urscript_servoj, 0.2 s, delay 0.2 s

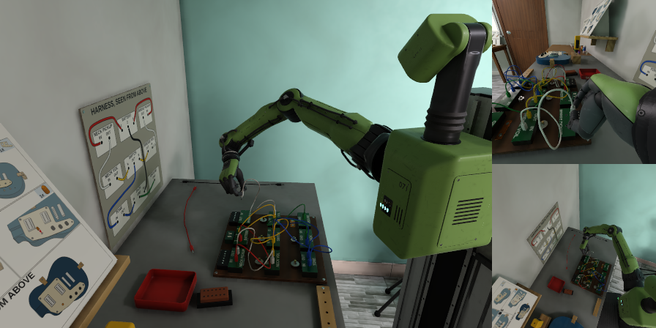R joints -48 109 67 82 90, 367 -446 895, -32 45 -83, 64 75 16, 0, tips 16 35 106, 19 54 109, 7 46 62, -10 43 56. Torso joints 594. Base. Camera 546 500 1412, -19 -91 -38, -98 21 -2
servoj([-0.8418, 1.9076, 1.1739, 1.4329, 1.5697])
rq_move(255)
set_thumb([0.016, 0.035, 0.106])
set_index([0.019, 0.054, 0.109])
set_middle([0.007, 0.046, 0.062])
set_ring([-0.010, 0.043, 0.056])
set_torso([0.594])
set_base([0.000, 0.000, 0.0000])

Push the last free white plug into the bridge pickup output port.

servoj([-0.8698, 1.9401, 1.3187, 1.2787, 1.7367])
rq_move(254)
set_thumb([0.020, 0.048, 0.099])
set_index([0.022, 0.041, 0.100])
set_ring([-0.010, 0.044, 0.055])
set_base([0.000, 0.000, -0.0001])
